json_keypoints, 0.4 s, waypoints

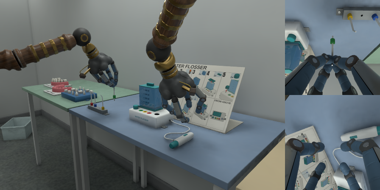R 701 -318 112, 52 -6 -85, -33 90 -27, 60, tips 0 -40 179, 40 0 179, 0 40 179, -40 0 178. L 673 139 171, 56 1 -83, -60 70 -40, 0, tips 0 9 179, 10 0 179, 0 -9 179, -9 0 179. Base. Camera 33 -781 365, 66 71 -23, 73 -68 -1
{"right": {"points": [638.3, -310.7, 214.2, 714.2, -354.6, 123.1, 687.9, -282.2, 101.4], "thumb": [0.0, -39.8, 178.5], "index": [39.6, 0.3, 178.7], "middle": [0.3, 39.9, 178.7], "ring": [-39.5, 0.2, 178.5]}, "left": {"points": [605.5, 136.9, 270.2, 667.3, 145.5, 167.2, 679.2, 131.6, 175.2], "thumb": [0.0, 8.8, 179.1], "index": [9.6, 0.2, 179.3], "middle": [-0.1, -9.3, 179.3], "ring": [-8.6, 0.4, 179.3]}, "base": [0.0, 0.0, 0.000]}

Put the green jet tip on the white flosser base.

{"right": {"points": [637.8, -310.5, 214.7, 713.8, -354.4, 123.6, 687.5, -282.0, 101.9], "thumb": [0.0, -39.7, 178.3], "index": [39.7, 0.3, 178.7], "middle": [0.3, 39.3, 178.6], "ring": [-39.6, 0.2, 178.4]}, "left": {"points": [625.0, -22.6, 288.1, 686.7, -14.7, 185.0, 698.7, -28.8, 193.0], "thumb": [0.0, -1.8, 173.1], "index": [-6.6, 0.3, 169.6], "middle": [0.0, 7.1, 169.6], "ring": [7.4, 0.5, 169.7]}, "base": [-0.2, -0.1, 0.000]}
